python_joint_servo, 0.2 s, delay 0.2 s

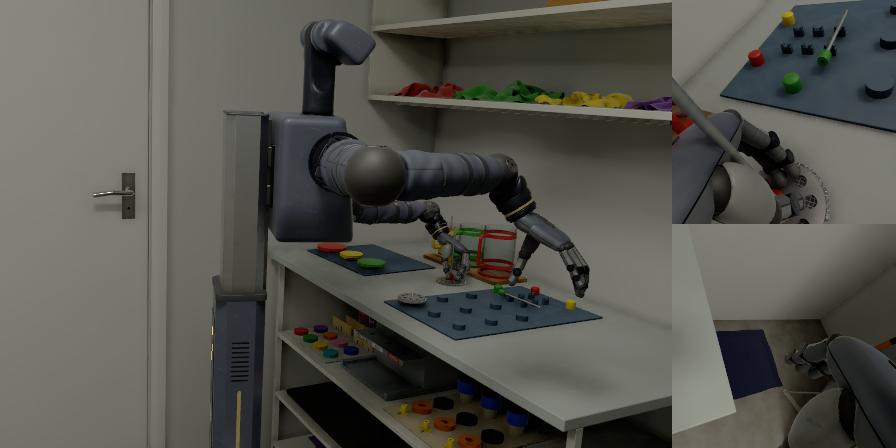R joints 69 101 -68 133 -120 73 -111, 399 -440 241, 0 0 -100, 87 -50 0, 96, tips 15 -12 123, 21 106 124, 4 106 125, -13 107 122, -28 104 102. L joints 36 41 -15 52 82 -75 -44, 581 402 26, -17 -30 -94, -86 51 -1, 10, tips 15 -32 125, 23 -57 125, 7 -56 125, -10 -40 65, -21 -39 59. Torso joints 720. Base. Camera -263 -1557 565, 23 96 -19, 97 -22 5
right.servo_j([1.198, 1.763, -1.180, 2.324, -2.096, 1.269, -1.946])
right.gripper.move(0.096)
right.move_thumb(0.015, -0.012, 0.123)
right.move_index(0.021, 0.106, 0.124)
right.move_middle(0.004, 0.106, 0.125)
right.move_ring(-0.013, 0.107, 0.122)
right.move_little(-0.028, 0.104, 0.102)
left.servo_j([0.631, 0.713, -0.264, 0.912, 1.427, -1.306, -0.768])
left.gripper.move(0.010)
left.move_thumb(0.015, -0.032, 0.125)
left.move_index(0.023, -0.057, 0.125)
left.move_middle(0.007, -0.056, 0.125)
left.move_ring(-0.010, -0.040, 0.065)
left.move_little(-0.021, -0.039, 0.059)
torso.move(0.720)
base.move(0.000, 0.000, 0.000)

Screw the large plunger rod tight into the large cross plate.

right.servo_j([1.198, 1.762, -1.180, 2.324, -2.096, 1.271, -1.946])
left.servo_j([0.629, 0.714, -0.262, 0.914, 1.427, -1.307, -0.767])
left.gripper.move(0.009)
left.move_thumb(0.015, -0.036, 0.124)
left.move_index(0.023, -0.058, 0.125)
left.move_middle(0.006, -0.061, 0.127)
left.move_ring(-0.010, -0.040, 0.066)
